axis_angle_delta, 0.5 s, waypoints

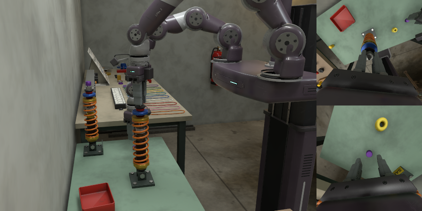R 457 -271 771, -1 0 -100, 70 71 0, 46. L 471 8 1014, 0 1 -100, -58 -82 0, 21. Base. Camera 616 970 1274, -21 -94 -28, -98 21 0

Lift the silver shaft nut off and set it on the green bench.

right position: 0.1 0.0 0.0; rotation: -0.83 -0.09 0.55 0.5
left position: 0.0 0.0 0.2; rotation: 0.91 -0.15 -0.37 0.5; gripper: 3.6
base: 0.1 0.1 0.0
